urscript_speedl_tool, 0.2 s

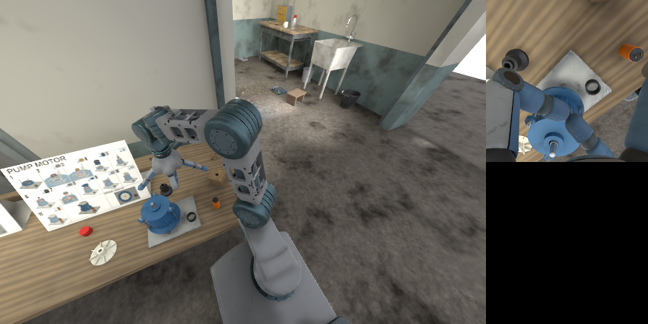R -275 544 394, -2 100 1, 39 2 -92, 2, tips 0 -10 127, 124 0 138, 0 11 127, -126 0 136. Base. Camera 734, 0 74 67, 100 0 0

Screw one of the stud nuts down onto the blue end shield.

speedl(in_tool([-0.049, 0.074, -0.235, -0.01, -0.05, -0.46]), a=5)
rq_move(255)
set_thumb([0.000, 0.000, 0.000])
set_index([0.000, 0.000, 0.000])
set_middle([0.000, 0.000, 0.000])
set_ring([0.000, 0.000, 0.000])
set_base([0.000, 0.000, 0.00])
